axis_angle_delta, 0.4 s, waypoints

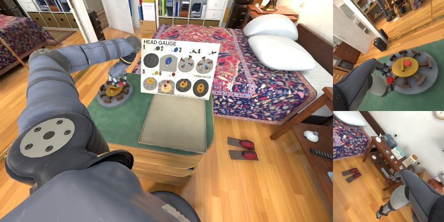R 540 -211 294, 0 0 -100, 80 -60 0, 96, tips 15 -12 123, 21 106 124, 4 106 125, -13 107 122, -28 104 102. L 386 607 108, 0 0 -100, 84 -54 0, 18, tips 15 -30 124, 23 -63 125, 6 -63 125, -10 -42 56, -22 -42 51. Base. Camera 109 49 556, 49 41 -77, 64 -77 0

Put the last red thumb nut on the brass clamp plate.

right position: 0.0 0.0 0.0
left position: -3.6 5.3 -0.9; rotation: 0.01 0.01 1.00 24.9; gripper: 0.3; thumb: 0.0 -1.1 -0.3; index: -0.1 0.5 -0.1; middle: 0.0 0.6 -0.2; ring: 0.0 0.0 0.0; little: 0.0 0.0 0.0
base: 0.0 0.0 0.0
